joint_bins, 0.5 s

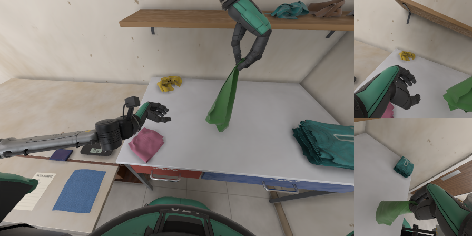R joints 139 12 -127 76 123 -115 145, 469 -135 1195, -7 3 -100, -23 -97 -2, 0, tips 16 48 121, 22 58 126, 4 53 123, -12 51 122, -27 53 109. L joints 52 73 -76 143 2 -49 142, 417 84 1003, 34 -75 -56, -91 -42 1, 30, tips 15 -24 125, 21 -69 125, 4 -70 125, -13 -70 121, -28 -72 109. Torso joints 301. Base. Head 6 46. Camera 110 8 1353, 64 7 -76, 10 -99 -1

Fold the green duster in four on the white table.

129 123 122 123 137 126 132 0 128 128 128 128 128 128 128 128 128 128 128 128 128 128 128 127 128 128 130 126 125 130 79 128 128 128 128 128 128 128 128 128 128 128 128 128 128 128 128 128 128 128 128 128
